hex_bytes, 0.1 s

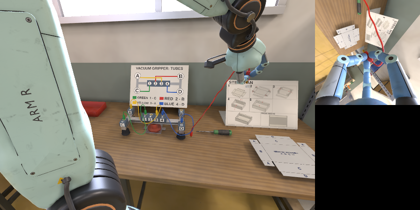R 287 140 454, 54 68 49, 45 -73 52, 8, tips 0 -9 144, 13 4 146, -12 5 145. Base. Camera 578, -1 47 88, 100 3 0

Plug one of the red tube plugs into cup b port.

8BC84B7C5800800800FFF800800800800800800800800800800800800
